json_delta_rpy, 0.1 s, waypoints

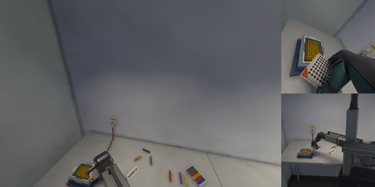R 324 694 117, -2 0 -100, 43 90 -1, 82, tips 15 -1 122, 21 97 121, 4 96 123, -12 96 120, -28 93 103. Base. Camera 37 214 877, 85 41 -34, 43 -90 0

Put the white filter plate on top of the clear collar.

{"arm": {"position": {"x": -13.6, "y": 27.3, "z": -0.6}, "rotation": {"roll": 0.4, "pitch": 0.0, "yaw": -13.6}, "grip": 0.72, "thumb": {"thumb_x": -0.4, "thumb_y": 21.0, "thumb_z": 0.0}, "index": {"index_x": -0.4, "index_y": -4.1, "index_z": 1.1}, "middle": {"middle_x": -0.1, "middle_y": -9.5, "middle_z": -0.2}, "ring": {"ring_x": 0.3, "ring_y": -4.3, "ring_z": 0.8}, "little": {"little_x": 0.0, "little_y": 0.0, "little_z": 0.1}}, "base": {"forward": -0.1, "left": 0.4, "turn_left": 0.0}}
